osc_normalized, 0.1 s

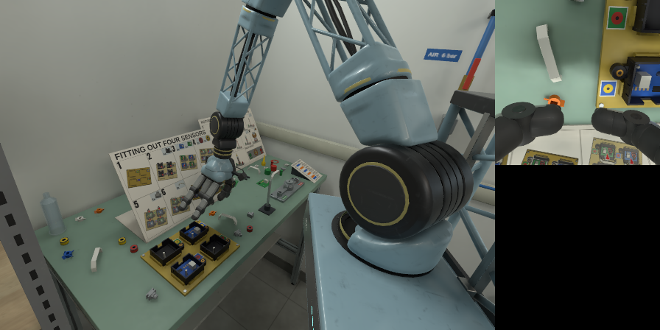R 447 -331 91, 9 5 -100, 46 88 8, 23, tips 0 -24 158, 30 122 159, 0 23 160, -30 124 158. Base. Camera 250 362 584, 12 -89 -43, -98 -17 8

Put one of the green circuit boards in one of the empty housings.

[-0.058, -0.136, 0.000, 0.007, -0.001, -0.012, 0.69, 0.000, 0.000, 0.000, 0.000, 0.000, 0.000, 0.000, 0.000, 0.000, 0.000, 0.000, 0.000, 0.000, 0.000, 0.000]
